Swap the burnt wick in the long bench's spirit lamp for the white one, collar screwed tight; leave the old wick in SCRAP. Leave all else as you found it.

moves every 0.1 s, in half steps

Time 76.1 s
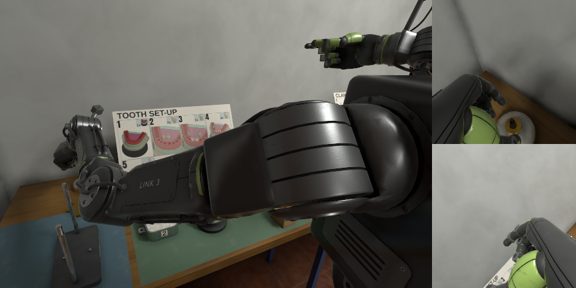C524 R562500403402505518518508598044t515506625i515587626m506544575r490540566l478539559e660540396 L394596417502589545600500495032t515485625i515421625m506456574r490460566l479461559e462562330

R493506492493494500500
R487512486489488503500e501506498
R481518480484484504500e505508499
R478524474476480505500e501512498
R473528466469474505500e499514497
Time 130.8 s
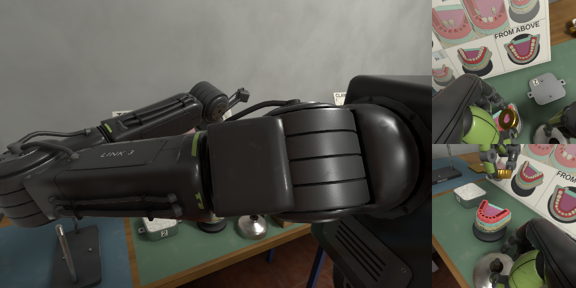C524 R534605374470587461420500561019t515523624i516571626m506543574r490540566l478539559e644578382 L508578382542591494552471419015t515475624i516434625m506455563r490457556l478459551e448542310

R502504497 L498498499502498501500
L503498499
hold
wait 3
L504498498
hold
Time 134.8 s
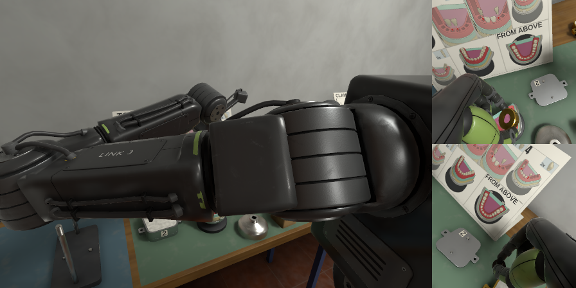C524 R554589416482598491429494570000t515535624i516556625m506545564r490543556l478541552e655559392 L508578382542591495552472420016t516475624i515434625m506455563r490457556l478459551e448542309

R547500587520508486500e515474506
R547500587520506486500e512474507 Lt500484496e502508501
R550500586521506484500
R548500585521506484500
R548498585522506485500
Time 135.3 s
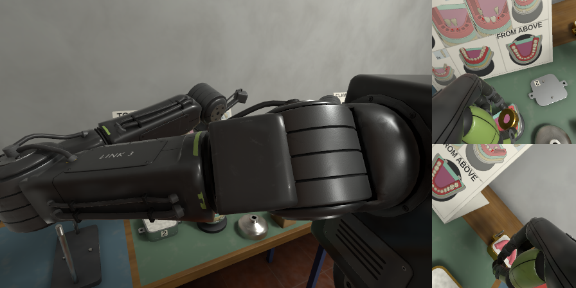C524 R567590441497599510432491573000t515535624i516556625m506545564r490543556l478541552e658553393 L508578382542591495552472420015t515475624i515434625m506455563r490457556l478459551e448543309

R550496586522506485500
R550496586521504484500
R549498583522504482500
R548500585522504482500
R549504583522504482500
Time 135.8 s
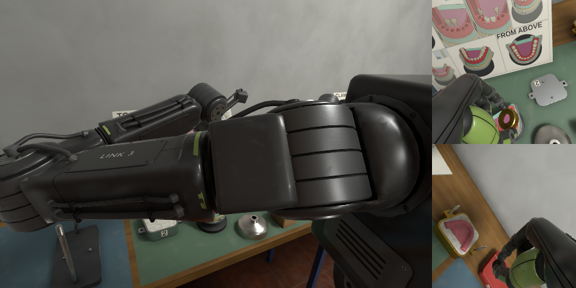C524 R581590466513595529433487573000t515535624i516556625m506545564r490543556l478541552e657550395 L508578382542591495552472420015t514475624i515434625m506455563r490457556l478459551e448543309

R551506584523504483500e486492508
R548518578523502483500e484496507
R544532569521500484500
R530540545513500489500
R515542522507500495500
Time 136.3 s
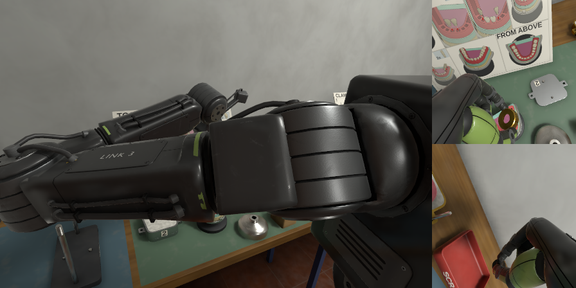C524 R594596487527585544432484572000t515535624i516556625m506545564r490543556l478541552e653550396 L508578382542591495552472420015t514475624i515434625m506455563r490457556l478459551e448543309

R506528506
hold
hold
hold
R498514499
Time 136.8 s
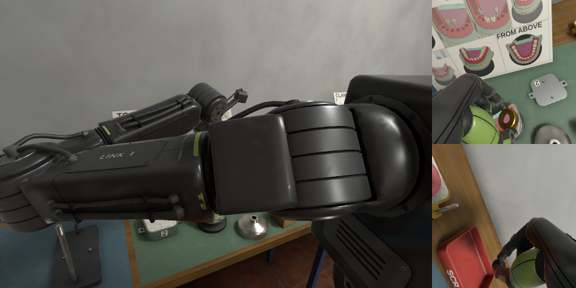C524 R594600488527585546432483572000t515535624i516556625m506545564r490543556l478541552e652552395 L508578382542591495552472420015t514475624i515434625m506455563r490457556l478459551e448543309

R495530501
R496540500
R498540499
R499532497
R502522497
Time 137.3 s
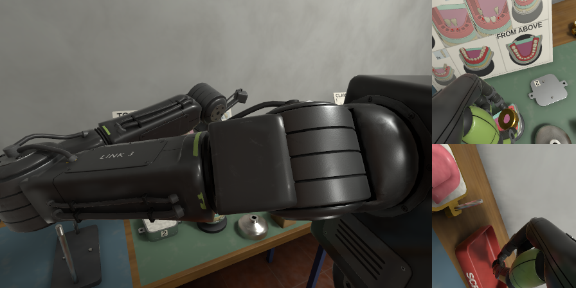C524 R593609488528585545432483572000t515535624i516556625m506545564r490543556l478541552e648557395 L508578382542591495552472420015t514475624i515434625m506455563r490457556l478459551e448543309

R504510498
hold
hold
hold
Rt501504499i501496499
Rt499500500i500499500
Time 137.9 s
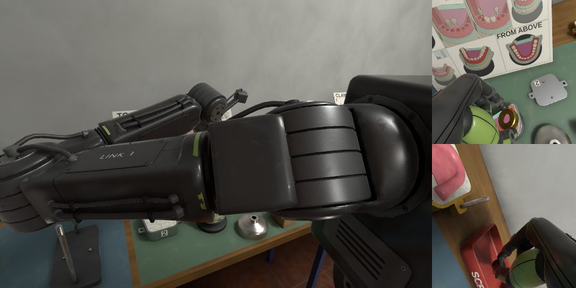C524 R593611488527585546432483572001t515535624i516556626m506545564r490543556l478541552e648558394 L508578382542591495552472420015t514475624i515434625m506455563r490457556l478459551e448543309

Rt500498500i500502500 Lt503484496
R501498498t500496500i499504500
Rt500490500i499512500m500500502r500499502l500500502
Rt500489500i499513500r500500504l500499504
Rt500493500m500498505r500498505l500499503
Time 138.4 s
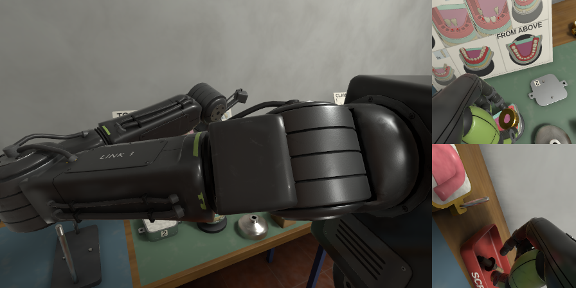C524 R593611488527585546432483572017t514524624i515569626m506545565r490542559l478541554e648558394 L508578382542591495552472420016t516475624i515434625m506455563r490457556l478459551e448543309

Ri500503500m500499504r500499503l501498504
Rm500499507r500500502l501499504
Rr500500502l501499503
R501484498m500499503r500500502
R501462498m500500502r500500502l500500501
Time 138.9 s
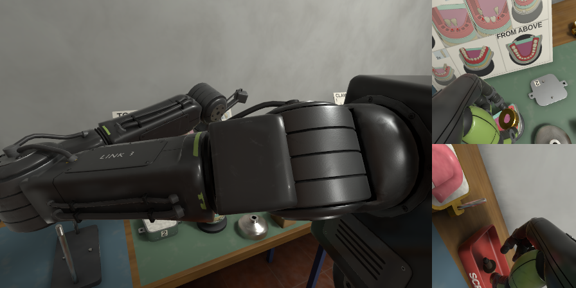C524 R593609488527585546432483572018t514523624i515570626m506543573r490541563l479539559e648557395 L508578382542591495552472420016t516475624i515434625m506455563r490457556l478459551e448543309

R499442486497502501500r500500502l500500501
R496430468493502505500
R488438445486504508500r500499501e531472502
R483464421481504510500r500499501e532482497
R479484407479504513500e530496492
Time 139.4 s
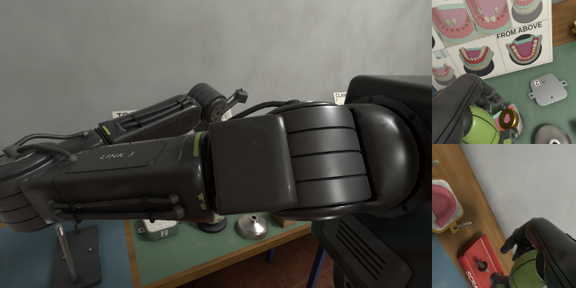C524 R589596474523591535435487575018t515523624i515570626m506543574r490541565l479539560e656551395 L508578382542591495552472420016t516475624i515434625m506455563r490457556l478459551e448543309

R481494404478506515500
R481496404477506517500
R479498403477504517500 Lt500484496
R480498406477504517500
R478494405477504517500
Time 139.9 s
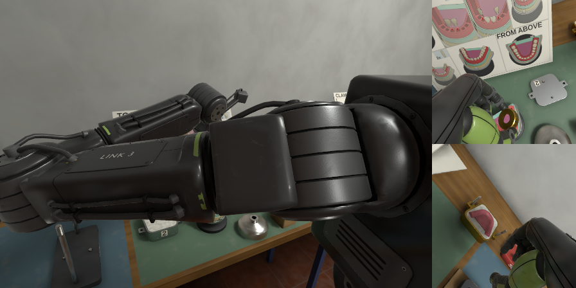C524 R583595447509598515440493580018t515523624i515570626m506543574r490540566l479539560e663554391 L508578382542591495552472420015t515475624i515434625m506455563r490457556l478459551e448543309

R479492403477504519500e521506487
R481492404477504519500
R482492402476502521500
R479490403478502522500
R483488405478502522500
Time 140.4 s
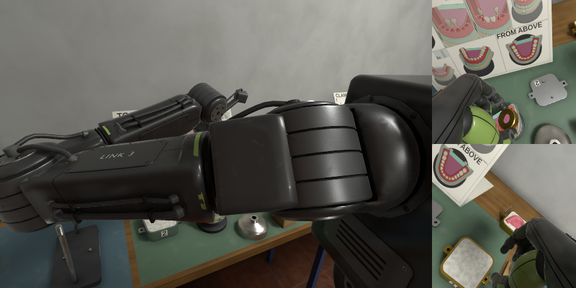C524 R576593421490599496443498582018t515523624i515570626m506543574r490540566l479539560e669557386 L508578382542591495552472420015t514475624i515434625m506455563r490457556l478459551e448543309

R483486405480500523500
R482486407480498523500
R482486407479498525500e521512480
R482488407481498526500
R484496408481496526500
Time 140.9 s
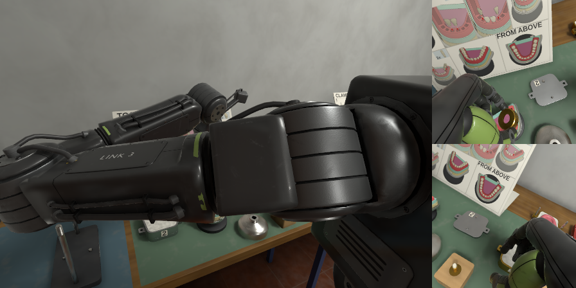C524 R571590397470593479443500582018t515523624i515570626m506543574r490540566l479539560e675561380 L508578382542591495552472420015t514475624i515434625m506455563r490457556l478459551e448543309

R487508421483496522500 Lt503484496
R494524450489498515500
R496524475
R499512490
R499502497499500502500
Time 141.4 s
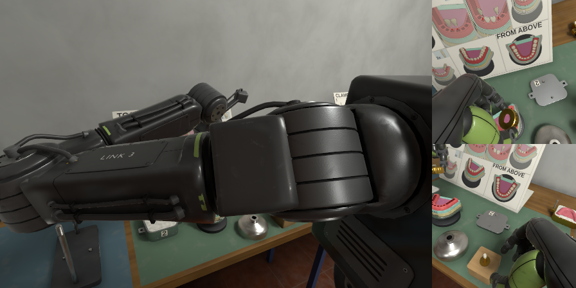C524 R568593385460587471441500581018t515523624i515570626m506543574r490540566l479539560e678567374 L508578382542591495552472420016t516475624i515434625m506455563r490457556l478459551e448543309

hold
hold
R485512498
R469528498
R462540494
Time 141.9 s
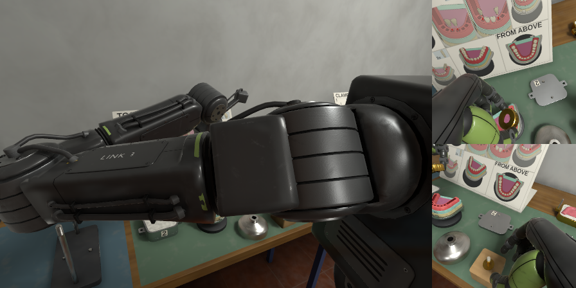C524 R564598385459587471441500581018t515523624i515570626m506543574r490540566l479539560e674570374 L508578382542591495552472420016t516475624i515434625m506455563r490457556l478459551e448543309

R466544492
R475536491500500500500
R487524490
R497512494
hold
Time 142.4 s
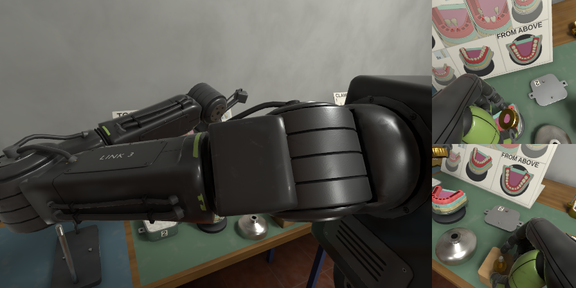C524 R558605383460587471441500581018t515523624i515570626m506543574r490540566l479539560e669576373 L508578382542591495552472420016t516475624i515434625m506455563r490457556l478459551e448543309

hold
hold
R502500501t501505500i500494500
hold
Rt500505500i500494500
Rt500504500i500494500
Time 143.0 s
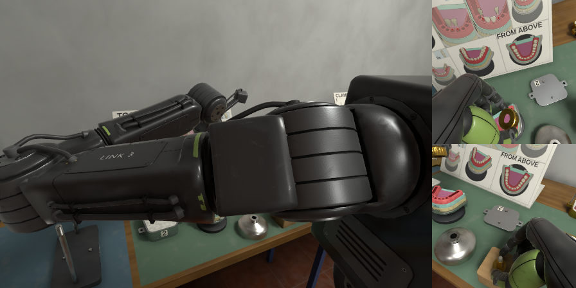C524 R558606383460587471441500581010t515528624i515564626m506543574r490540566l479539560e669576372 L508578382542591495552472420016t516475624i515434625m506455563r490457556l478459551e448543309

Rt500504500i500494500
Rt500504500i501493500
Rt500504500i501493500
Rt500504500i501493500
R501500498t500504500i500498499
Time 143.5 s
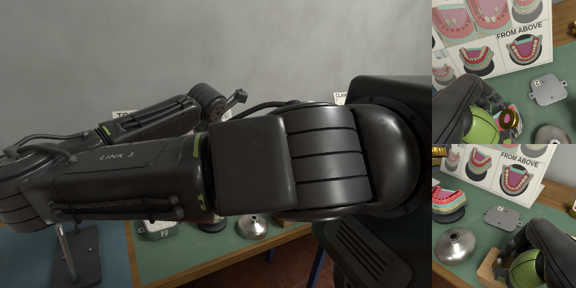C524 R558606383460587471441500581001t515533625i516556627m506543574r490540566l479539560e669576372 L508578382542591495552472420016t516475624i515434625m506455563r490457556l478459551e448543309

Rt500502499i501495498
Rt500506498i501491497m500500498r500500499l500500499 Lt500484496
Rt501508498i502489497m500500497r500500497l501500497
Rt501508498m500500497
Rm500500497r500500497l501501497
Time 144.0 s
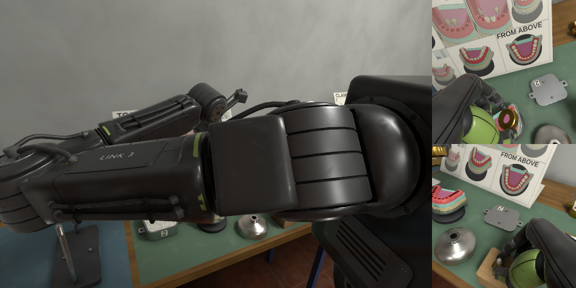C524 R558606383460587471441500581000t515534625i517554626m506543571r490540563l479539557e669576372 L508578382542591495552472420015t514475624i515434625m506455563r490457556l478459551e448543309

R503496499i501491497m500500497r500500497l501501497
R503484499m500500497
R501470498m500500497r500500497l500500498
R501464498
R499460497m500500497r500501498l500501498e495482520
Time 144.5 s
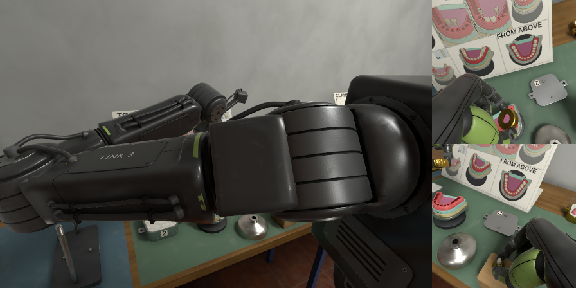C524 R558601383459587471442500581000t515534625i516554626m506543567r490540559l479540554e668575374 L508578382542591495552472420015t514475624i515434625m506455563r490457556l478459551e448543309

R491454495500496500500 Lt503484496
R478454490498490499500
R449478480498480499500m500501499r499501499l500501499
R426502472498472499500
R416502466500470500500
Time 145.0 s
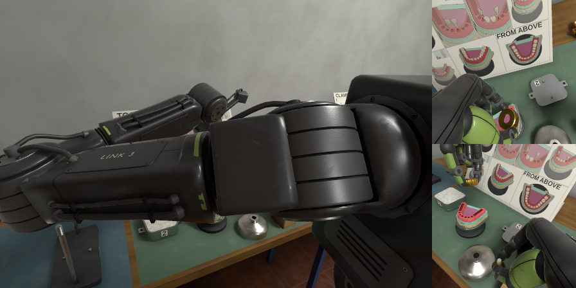C524 R546594378466587463429502570000t515534625i516554626m506544564r490542557l479542552e656573382 L508578382542591495552472420016t515475624i515434625m506455563r490457556l478459551e448543309

R419492468502472501500
R439492474502478501500
R463498481502484501500
R484500491
hold
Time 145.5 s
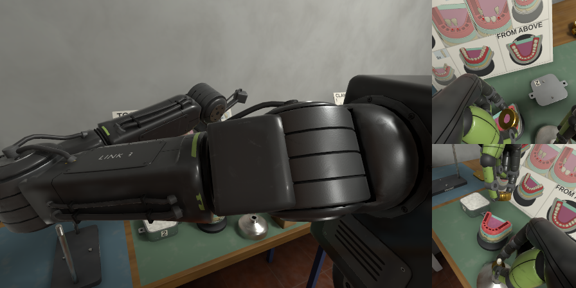C524 R533594373472587459419501558000t515534625i516554626m506544564r490542557l478542552e641573386 L508578382542591495552472420016t515475624i515434625m506455563r490457556l478459551e448543309

hold
hold
R501502498
R500506500
R502508501
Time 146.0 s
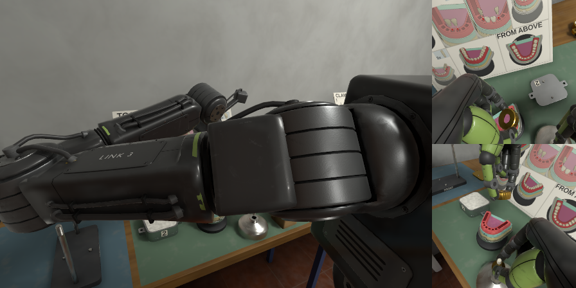C524 R533595374471587460419500559000t515534625i516554626m506544564r490542557l478542552e641574386 L508578382542591495552472420016t515475624i515434625m506455563r490457556l478459551e448543309

R503508499
R504516498
R504526498
R503532499
R503530499
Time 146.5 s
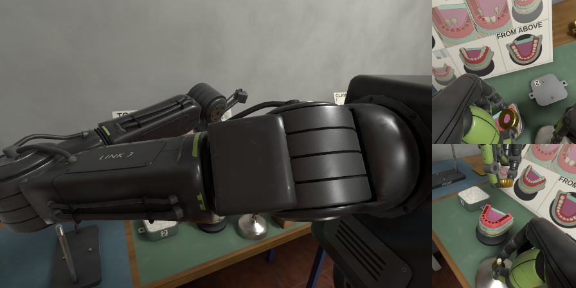C524 R533601374471587460419501559000t515534625i516554626m506544564r490542557l478542552e642576384 L508578382542591495552472420016t515475624i515434625m506455563r490457556l478459551e448543309

R503524499
R503518499
R503510499
hold
hold
hold
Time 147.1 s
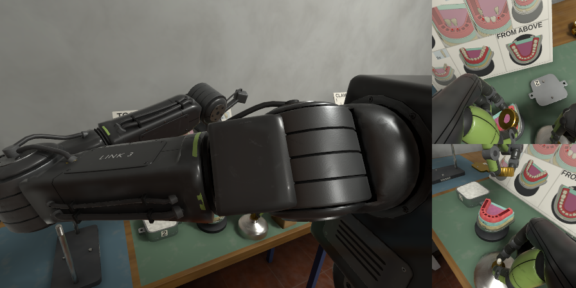C524 R533605374471587460419500559000t515534625i516554626m506544564r490542557l478542552e643578382 L508578382542591495552472420016t515475624i515434625m506455563r490457556l478459551e448543309

Rt501504499i501496499
Rt499500500i500499500
Rt500498500i500502500
Rt500496500i499504499
Rt500490500i498514499m500500502r500500502l500499501
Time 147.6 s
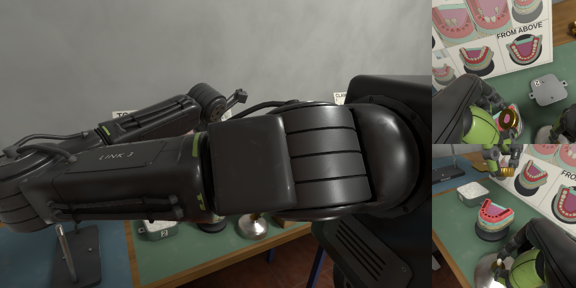C524 R533605374471587460419500559005t515531625i516557626m506544564r490542557l478542552e643578382 L508578382542591495552472420016t515475624i515434625m506455563r490457556l478459551e448543309

Rt500479499i499523499m500498504l501498503
Rt500475500i499528500m500499507r500499506l500498506
Rt500484500i500519500r500500504
Rm500501505r500500503
Rr500500502l501500502
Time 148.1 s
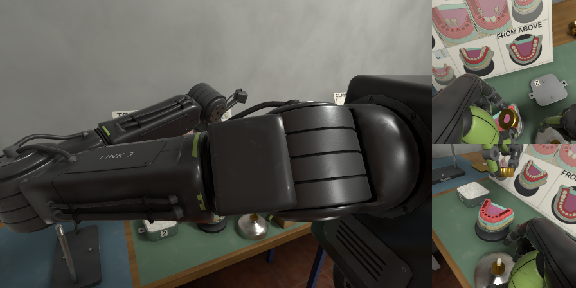C524 R533605374471587460419500559044t515506625i515587626m506544573r490541563l478539558e643578382 L508578382542591495552472420016t515475624i515434625m506455563r490457556l478459551e448543309

Rm500500502r500500502
hold
Rr500499501l500500501
hold
R501500498496498502500r500499501 L502498497500506500500
R503504499493496505500 L502498497501514503500
R503508502489494507500 L502498497503522506500
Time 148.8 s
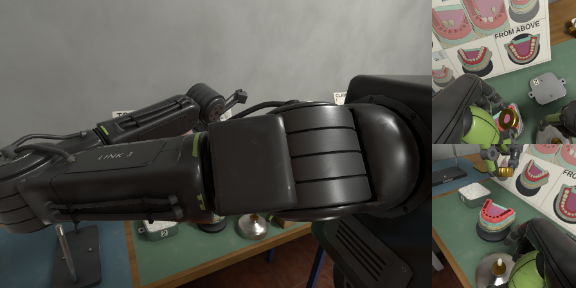C524 R533605374471586458418501558044t515506625i515588626m506543574r490540566l478539560e644578382 L508578381541591494550472418016t515475624i515434625m506455563r490457556l478459551e448542309

R505512503482494511500e516496500 L506498494505528507500
R505516503479492513500 L507500492507532508500
R504516505477490517500 L509502492507534508500
R504516505477492517500 L514504492507536508500
R503514506479494513500 L516504493507536508500
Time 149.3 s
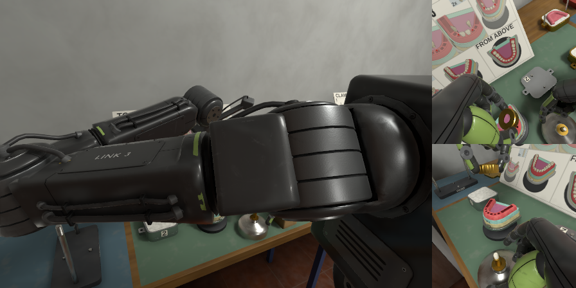C524 R533609374464571439414501551044t515506625i515588626m506543574r490540566l479539560e648578381 L509579380531594488523480405016t515475624i515434625m506455563r490457556l478459551e448542306

R504512505482494511500 L518506492507534508500
R502508501488494509500 L520506493507534508500
R503504499493496505500 L523506492508534507500
L526508492508534507500
L528510491509534508500
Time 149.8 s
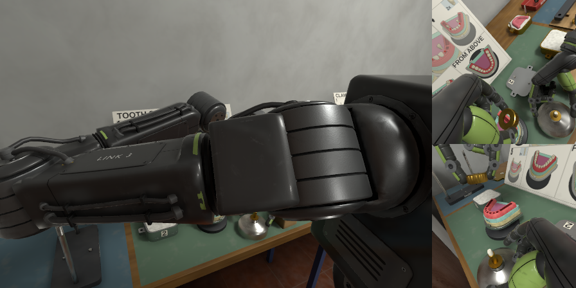C524 R534611375463562431412500547044t515506625i515588626m506543574r490540566l479539560e647580379 L513581378520597486495487401016t515475624i515434625m506455563r490457556l478459551e448543307

L531512490509534508500
L531512490510534506500
L533512491510534506500
L537516491510534506500
L541520489510534506500
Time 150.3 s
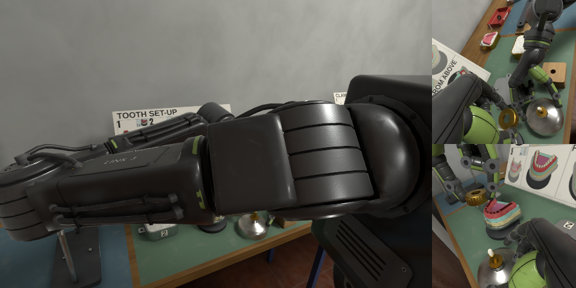C524 R534611375463562431412500547044t515506625i515588626m506543574r490540566l479539560e647580379 L521585376509599490464494407016t515475624i515434625m506455563r490457556l478459551e450547310

L544522488512532507500
L545526489512532507500
L543528493510528506500
L534530492507520504500
L522524494505512503500
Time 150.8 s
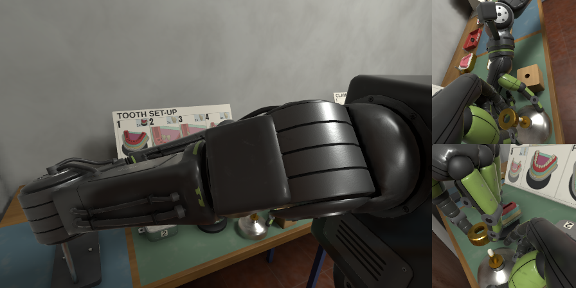C524 R534611375463562431412500547044t515506625i515588626m506543574r490540566l479539560e647580379 L532593374501600499439500421016t515475624i515434625m506455563r490457556l478459551e453554314

hold
L504500498500502500500
hold
hold
R504498498 L502500501
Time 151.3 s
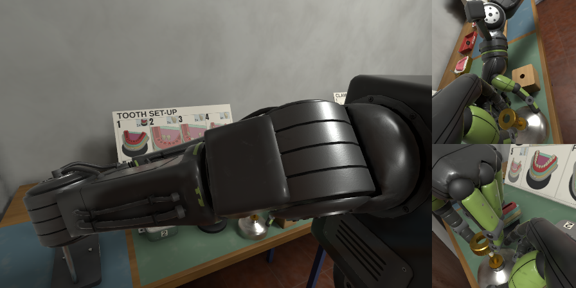C524 R534611375463562431412500547044t515506625i515588626m506543574r490540566l479539560e647580379 L533596374501600500435500424016t515475624i515434625m506455563r490457556l478459551e453555315

R505498496 L502504504
L503510502
R504500498 L503516499
L501522498
L502528497e502504497
